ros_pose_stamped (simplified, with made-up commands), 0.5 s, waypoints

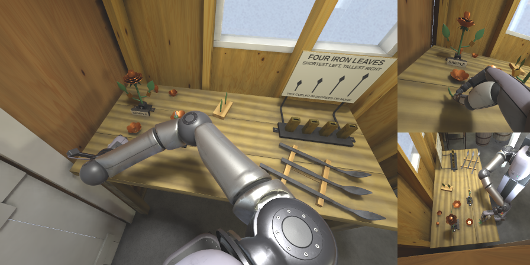R 573 49 909, 60 14 -79, 43 -88 18, 0, tips 13 34 104, 14 45 105, 5 37 57, -8 35 50. Base. Head -31 53. Camera 115 -39 1444, 52 -31 -80, -51 -86 0
pose: {position: {x: 0.5733, y: 0.0490, z: 0.9094}, orientation: {x: 0.914, y: 0.241, z: 0.325, w: 0.011}}
gripper: {position: 0.0000}
thumb: {thumb_x: 0.0130, thumb_y: 0.0341, thumb_z: 0.1036}
index: {index_x: 0.0137, index_y: 0.0451, index_z: 0.1052}
middle: {middle_x: 0.0055, middle_y: 0.0367, middle_z: 0.0570}
ring: {ring_x: -0.0082, ring_y: 0.0349, ring_z: 0.0503}
base: {forward: 0.0000, left: 0.0000, turn_left: 0.000}
head: {pan: -0.534, tilt: 0.919}

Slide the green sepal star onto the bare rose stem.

pose: {position: {x: 0.5715, y: 0.0489, z: 0.9195}, orientation: {x: 0.920, y: 0.066, z: 0.366, w: -0.124}}
thumb: {thumb_x: 0.0132, thumb_y: 0.0372, thumb_z: 0.1026}
index: {index_x: 0.0142, index_y: 0.0418, index_z: 0.1041}
middle: {middle_x: 0.0054, middle_y: 0.0366, middle_z: 0.0568}
ring: {ring_x: -0.0082, ring_y: 0.0350, ring_z: 0.0503}
